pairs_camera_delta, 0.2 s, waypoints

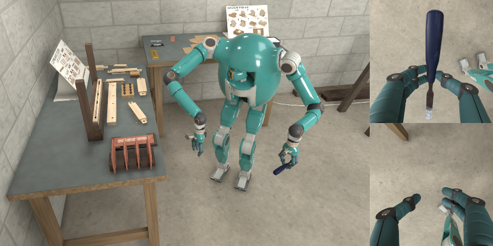R 76 170 1732, -5 82 57, -31 -55 77, 41, tips 0 -30 146, 12 29 147, -12 28 146. L 576 235 1628, -2 83 56, -63 -44 64, 12, tips 0 15 144, 12 -15 146, -12 -13 146. Base. Camera 1703, 1 -82 -57

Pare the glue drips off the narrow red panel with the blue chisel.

R: position x=+0 y=-16 z=-11 grip=+1 thumb thumb_x=+0 thumb_y=+0 thumb_z=+0 index index_x=+0 index_y=+0 index_z=+0 middle middle_x=+0 middle_y=+0 middle_z=+0 | L: position x=+0 y=-16 z=-11 grip=-12 thumb thumb_x=+0 thumb_y=-24 thumb_z=-12 index index_x=+0 index_y=+22 index_z=-11 middle middle_x=+0 middle_y=+20 middle_z=-9 | base forward=+0 left=+0 turn_left=+0.0
